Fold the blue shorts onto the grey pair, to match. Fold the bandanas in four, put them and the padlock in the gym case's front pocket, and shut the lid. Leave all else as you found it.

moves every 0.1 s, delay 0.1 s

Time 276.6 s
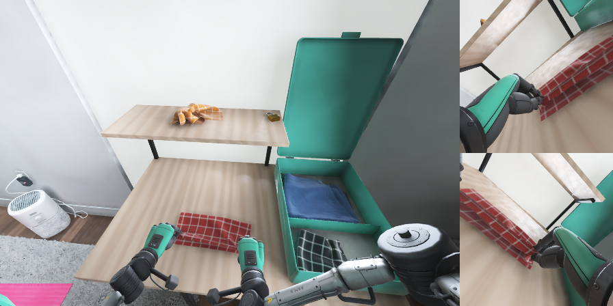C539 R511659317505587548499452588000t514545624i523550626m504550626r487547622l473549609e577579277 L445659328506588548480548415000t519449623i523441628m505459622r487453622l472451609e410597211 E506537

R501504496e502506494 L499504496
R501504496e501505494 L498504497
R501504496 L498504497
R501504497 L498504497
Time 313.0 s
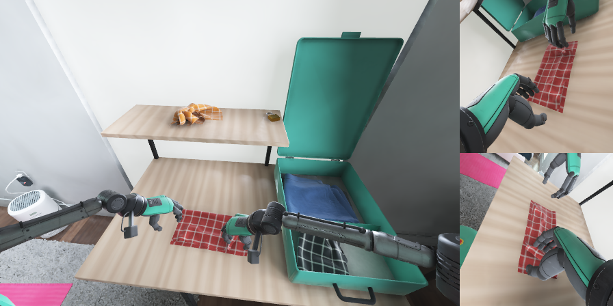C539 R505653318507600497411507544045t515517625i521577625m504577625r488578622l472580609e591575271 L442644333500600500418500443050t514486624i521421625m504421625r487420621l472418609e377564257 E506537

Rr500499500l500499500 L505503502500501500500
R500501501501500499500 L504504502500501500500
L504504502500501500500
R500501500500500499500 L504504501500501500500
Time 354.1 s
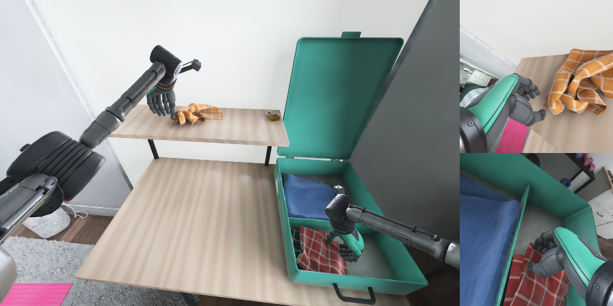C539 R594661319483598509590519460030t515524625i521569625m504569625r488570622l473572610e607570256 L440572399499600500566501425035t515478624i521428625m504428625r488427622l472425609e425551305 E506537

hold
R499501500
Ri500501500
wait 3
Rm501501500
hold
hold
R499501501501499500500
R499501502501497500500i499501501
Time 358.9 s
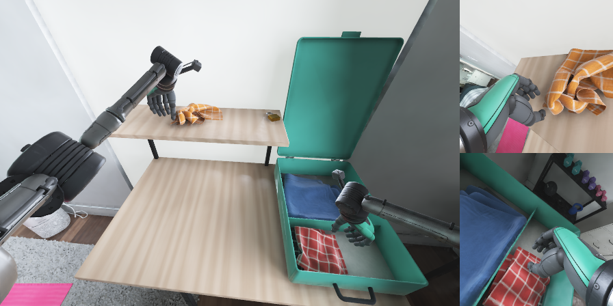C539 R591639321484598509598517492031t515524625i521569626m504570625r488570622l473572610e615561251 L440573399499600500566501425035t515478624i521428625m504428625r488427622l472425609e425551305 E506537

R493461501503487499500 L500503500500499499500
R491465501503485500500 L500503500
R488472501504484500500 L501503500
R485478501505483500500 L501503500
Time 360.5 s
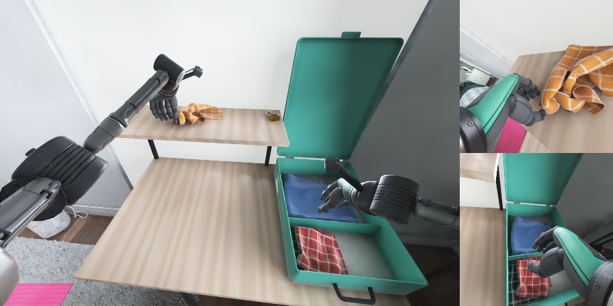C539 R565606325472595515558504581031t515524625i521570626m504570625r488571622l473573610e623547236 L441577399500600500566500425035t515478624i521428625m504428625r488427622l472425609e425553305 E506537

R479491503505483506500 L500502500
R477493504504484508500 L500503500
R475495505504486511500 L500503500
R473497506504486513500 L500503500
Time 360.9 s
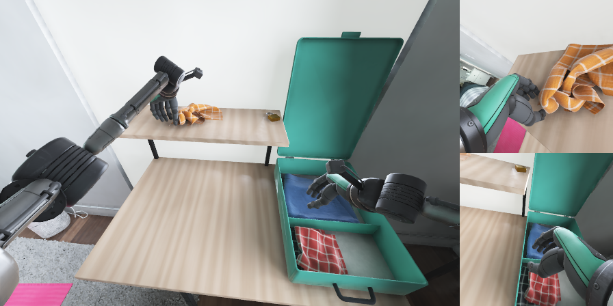C539 R554602327458590513534502594031t515524625i521570626m504570625r488571622l473573610e623546235 L441579400500600500566500425035t515478624i521428625m504428625r488427622l472425609e425554305 E506537

R472498506504486514500 L500502500
R473498506503487514500e498502509 L500502500
R474498505503487513500 L500502500
R475498506503488512500 L500503500
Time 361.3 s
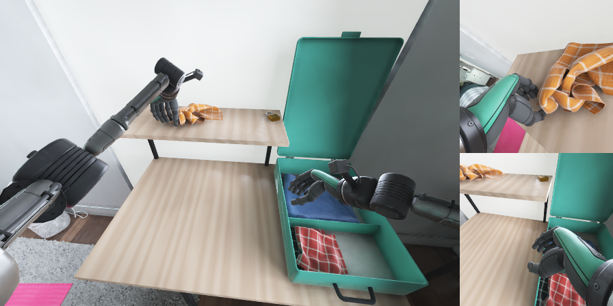C539 R543601329441581508517502599031t515524625i521570626m504570625r488571622l473573610e623547237 L441580400500600500566500425035t515478624i521428625m504428625r488427622l472425609e425554305 E506537

R479498505503490511500 L500502500
R484498504502493508500
R491499502501496505500
R495500500500498503500 L500500499
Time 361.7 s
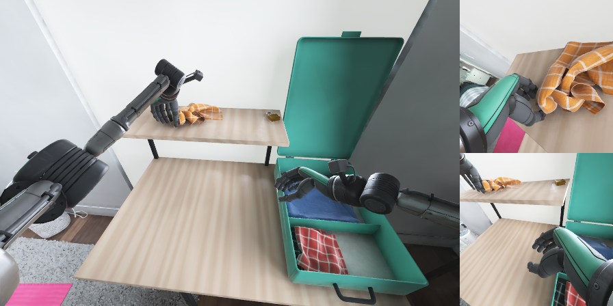C539 R535600331430572502503500600031t515524625i521570626m504570625r488571622l473573610e621549241 L441580400500600500567500425035t515478624i521428625m504428625r488427622l472425609e425554304 E506537

R498500500500499501500
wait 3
L500500500
L500501500
hold
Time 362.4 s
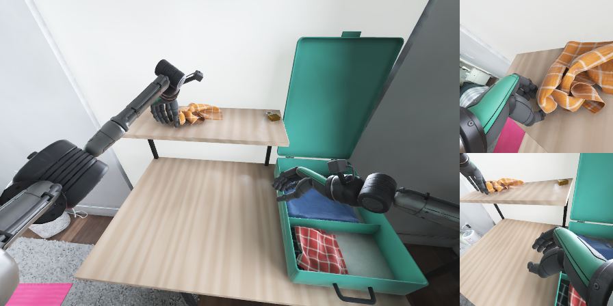C539 R534600331429571501502500600031t515524625i521570626m504570625r488571622l473573610e621549242 L441580399500600500567500425035t515478624i521428625m504428625r488427622l472425609e425555304 E506537

L500501500
L500501500
hold
L500501500
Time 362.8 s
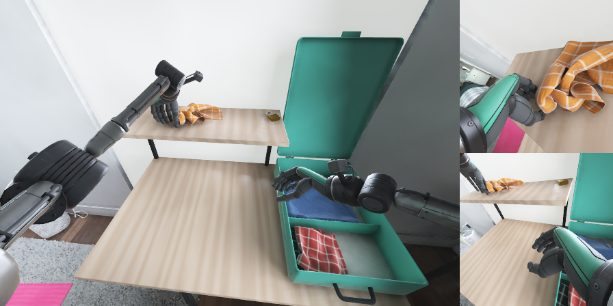C539 R534600331429571501502500600031t515524625i521570626m504570625r488571622l473573610e621549242 L441581400500600500567500425035t515478624i521428625m504428625r488427622l472425609e425555304 E506537

L500502500
Lt500499500i500501500m500501500r500502500l500503500
Lt501492499i500504499m500502499
L500502500t501485497i500507499m500504499r500502500
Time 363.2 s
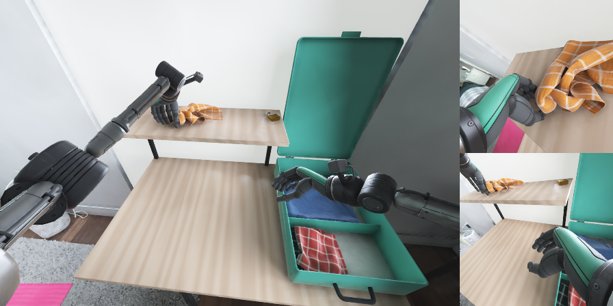C539 R534600331429571501502500600031t515524625i521570626m504570625r488571622l473573610e621549243 L441581400500600500567500425035t515478624i521428625m504428625r488428622l472426609e425555304 E506537

Lt502481495i500509498m500505498
Lt501484495i500508498m500506499r500503500l501502500
Lt501491498i500506499r500507500l501507500
Lt500499500m500503500r500507500l500507500
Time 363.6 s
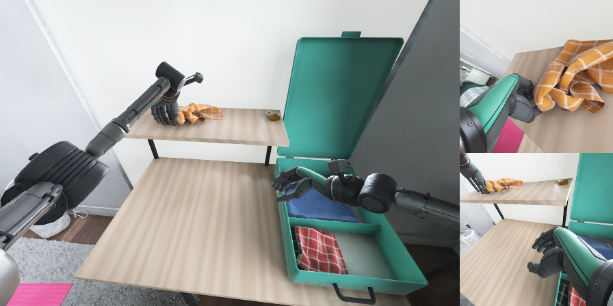C539 R534600331429571501502500600031t515524625i521570626m504570625r488571622l473573610e621549242 L441582400500600500567500425009t517460620i521438623m504433624r488430621l472428609e425555304 E506537

Lt499504503i500500501r500506500l500506500
L500500500t499506503m500501501r500504500l500504500
L499501500t499507502i500498501r500503500l500503500
Lt499505501m500501501r500503500l500503500
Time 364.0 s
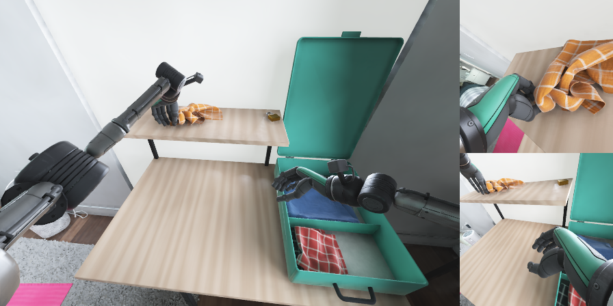C539 R534600331429571501502500600031t515524625i521570626m504570625r488571622l473573610e621549242 L441582400500600500567500425007t516461622i521440624m504436624r488438622l472436609e425555304 E506537

L500502500t499505501i500498501
Lt499506502i500497501m500499501
hold
L500502500t500505502i500497501
Lr500497500l500497500
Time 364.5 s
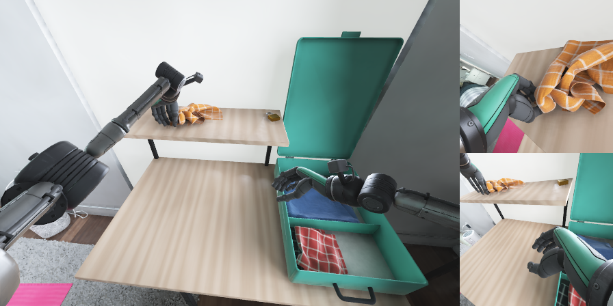C539 R534600331429571502502500600031t515524625i521570626m504570625r488571622l473573610e621549243 L441582400500600501567500425014t515466623i521437625m504437625r488441622l472439609e425555305 E506537

L500502500t500502501i500499500r500499500l500499500
L500502500t500497499i500502499m500502499r500501500l500501500
L500501500t501491498i500506499m500503499
Lt502485495i500509498m500505499r500498500l500499500
L499501501t503478491i499512496m500506498r500501500l500501500
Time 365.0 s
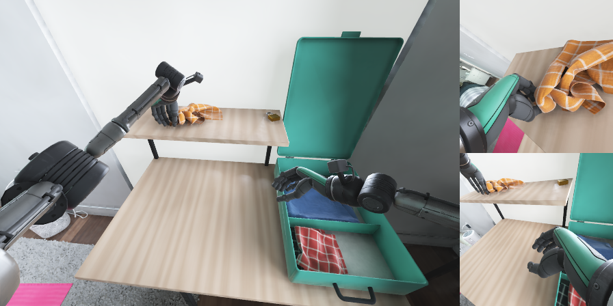C539 R534600331429571501502500600031t515524625i521570626m504570625r488571622l473573610e621549243 L441582400500600500566500425006t516461622i521440624m504439624r488441622l472439609e425555305 E506537

Lt502482491i499510496m500507498r500502500l500502500
Lt502485494i499509497r500504500l500503500
Lt502488495m500502500l500502500
L500501500t501490496i500509498m500502500r500502500l500502500
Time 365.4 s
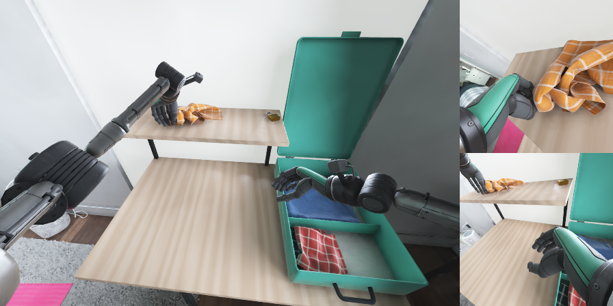C539 R534600331429571501502500600031t515524625i521570626m504570625r488571622l473573610e621549243 L441582400500600500566500425000t516454620i520442624m504444623r488443622l472441609e425555305 E506537

Lt501492497i500508498r500502500l500502500
Lt501495498i500506498m500501500l500502500
Lt500497500i500504499r500502500l500502500
Lt501494498i500506498m500502500
Lt501492497i500507498
Lt502484493i499512496m501505498
L500501501t502481491i499514495m501506498l500501500
Lt502480490r500501500
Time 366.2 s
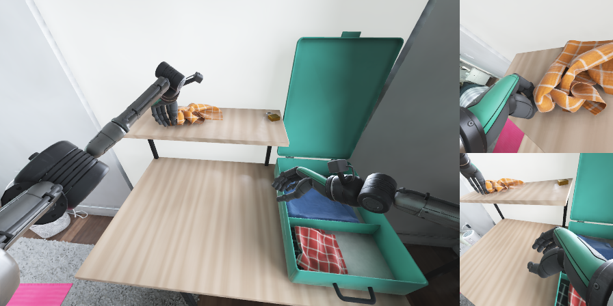C539 R534600331429571502502500600031t515524625i521570626m504570625r488571622l473573610e621549243 L441582400500600501567500425000t516455622i521443625m504445624r488446622l472444609e425555305 E506537

Li499515494m500505498
Lt502479490r500502500l500501500
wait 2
Lm500504498
Ll500501500
hold
Li500516494
hold
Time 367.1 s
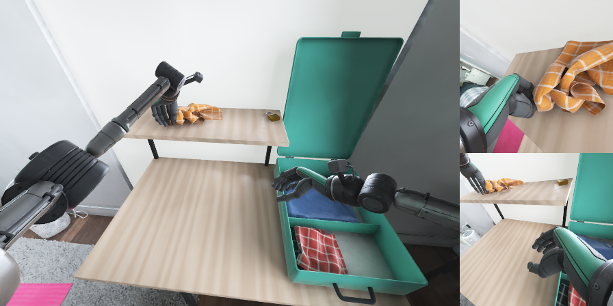C539 R534600331429571502502500600031t515524625i521570626m504570625r488571622l473573610e621549243 L441582400500600500566500425000t515454622i521442625m504447623r488448622l472447609e425555305 E506537

L499501500
L500500500t502480490
L500495500
L499488499
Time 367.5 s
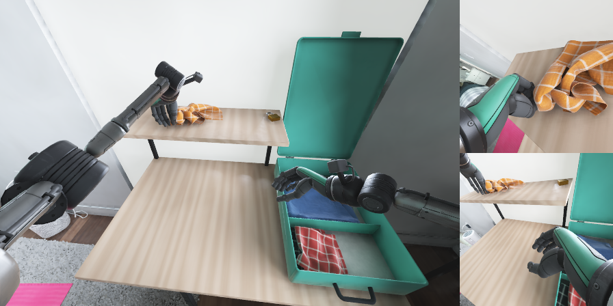C539 R534600331429571501502500600031t515524625i521570626m504570625r488571622l473573610e621549243 L440581400500600500567500425000t516453621i523442625m504448623r488448622l472447609e425555305 E506537

L499480498500501500500i497517493m500504498r500501500
L500473496501503501500t502481490
L501469494502505501500
L503467491504506500500
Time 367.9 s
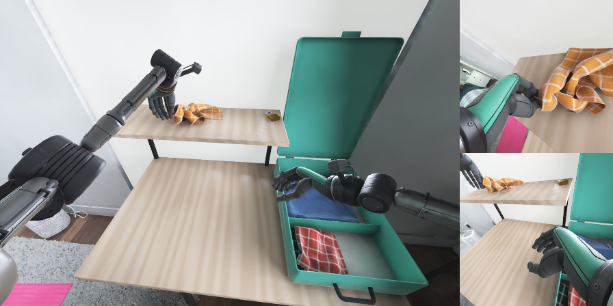C539 R534600331429571501502500600031t515524625i521570626m504570625r488571622l473573610e621549242 L441573399500600501564501423000t515452621i521442626m504448623r488449622l472447609e424553305 E506537

L504467490505508500500
L505467490505509500500
L505469489505509500500
L507470487505509500500
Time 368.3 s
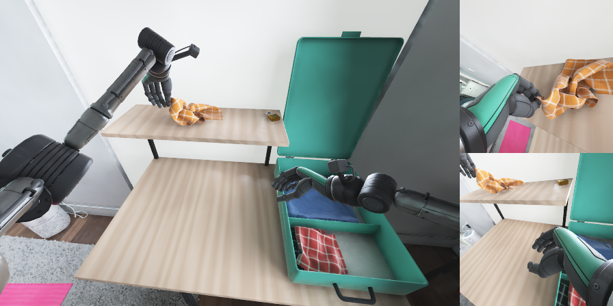C539 R534600331429571501502500600031t515524625i521570626m504570625r488571622l473573610e621549242 L442559395500600508555507417000t515452621i521442626m504448623r488449622l472447609e419551304 E506537

L509473484505510500500e486498495
L511477480505511501500e485499494
L513481477504512501500
L515483475504513501500
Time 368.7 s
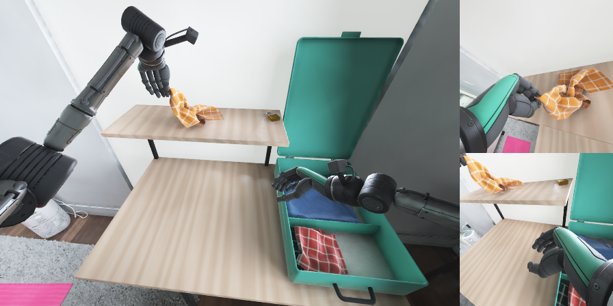C539 R534600331429571501502500600031t515524625i521570626m504570625r488571622l473573610e621550242 L446549388501599516542514411000t515452621i521442626m504448623r488449622l472447609e414551302 E506537

L516485474504513502500
L517486473504513502500
L517489473503512502500
R500499500 L517492473502512501500
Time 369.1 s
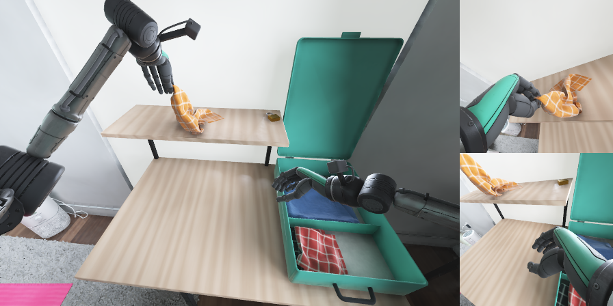C539 R534600331429571501502500600031t515524625i521570626m504570625r488571622l473573610e621549243 L453542378501597522524521405000t515452621i521442626m504448623r488449622l472447609e409553299 E506537

L517498473501511501500
L517502473500509502500
L517507473499508502500
L517510473498508502500
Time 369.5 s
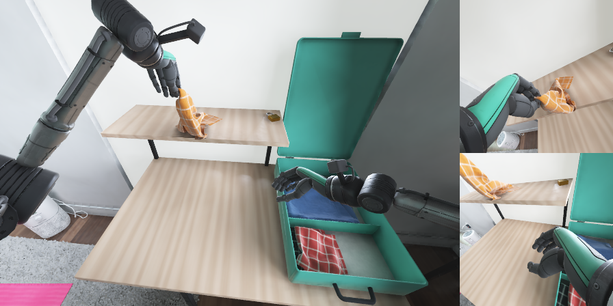C539 R534600331429571501502500600031t515524625i521570626m504570625r488571622l473573610e621549243 L460542367502597524510524403000t515452621i521442626m504448623r488449622l472447609e406555297 E506537

L517512473497508501500
L517512473497507501500
L516512473497507502500
L516511474497507502500e499504498
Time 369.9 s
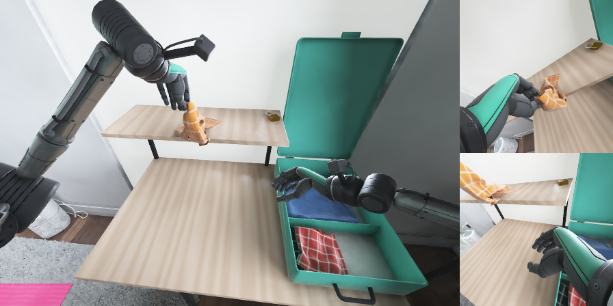C539 R534600331429571501502500600031t515524625i521570626m504570625r488571622l473573610e621549243 L467547355502598521499521402000t515452621i521442626m504448623r488449622l472447609e406559295 E506537

L515510478497507501500e499503499
L512508482498505501500
L508506487498503501500
L504503493499502500500
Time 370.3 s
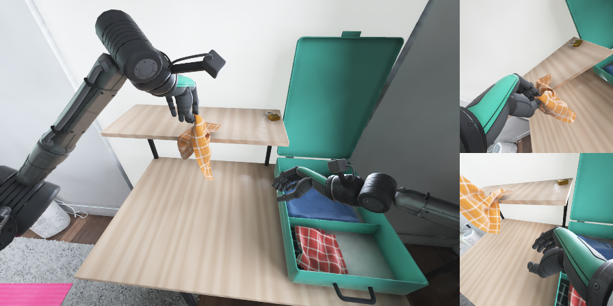C539 R534600331429571501502500600031t515524625i521570626m504570625r488571622l473573610e621549242 L473550347502598518490518402000t515452621i521442625m504448623r488449622l472447609e405560294 E506537

L502501497
hold
hold
L500500500
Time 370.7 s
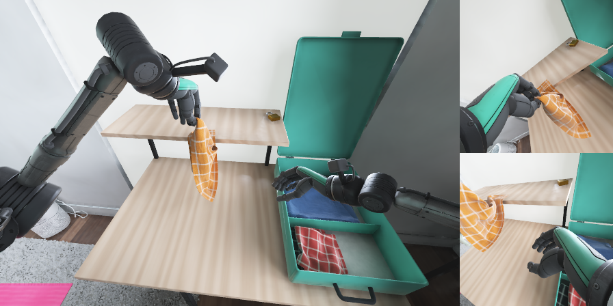C539 R534600331429571501502500600031t515524625i521570626m504570625r488571622l473573610e621549242 L473551345502599517489517402000t515452621i521442625m504448623r488449622l472447609e406561294 E506537

hold
hold
hold
hold
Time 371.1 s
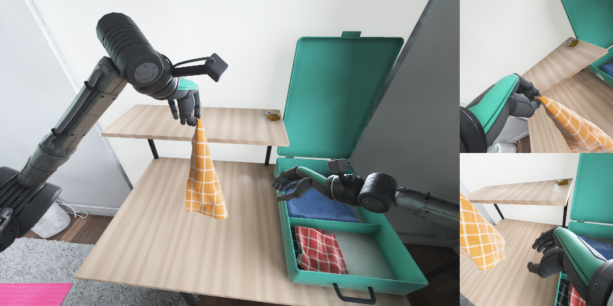C539 R534600331429571501502500600031t515524625i521570626m504570625r488571622l473573610e621549242 L473551345502599517489517402000t515452621i521442625m504448623r488449622l472447609e406561294 E506537

hold
hold
hold
hold
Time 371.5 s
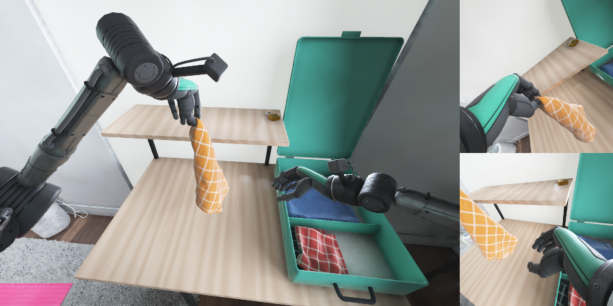C539 R534600331429571501502500600031t515524625i521570626m504570625r488571622l473573610e621549242 L473551345502599517489517402000t515452621i521442625m504448623r488449622l472447609e406561294 E506537

hold
hold
hold
hold
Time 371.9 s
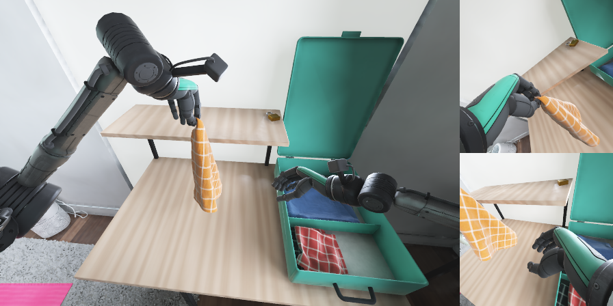C539 R534600331429571501502500600031t515524625i521570626m504570625r488571622l473573610e621549242 L473551345502599517489517402000t515452621i521442625m504448623r488449622l472447609e406561294 E506537

hold
hold
hold
hold
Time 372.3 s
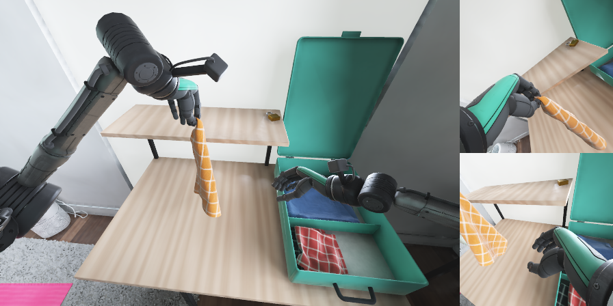C539 R534600331429571501502500600031t515524625i521570626m504570625r488571622l473573610e621549242 L473551345502599517489517402000t515452621i521442625m504448623r488449622l472447609e406561294 E506537

hold
hold
hold
hold
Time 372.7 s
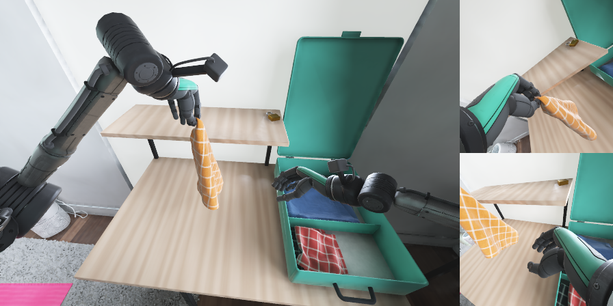C539 R534600331429571501502500600031t515524625i521570626m504570625r488571622l473573610e621549242 L473551345502599517489517402000t515452621i521442625m504448623r488449622l472447609e406561294 E506537

hold
hold
hold
hold
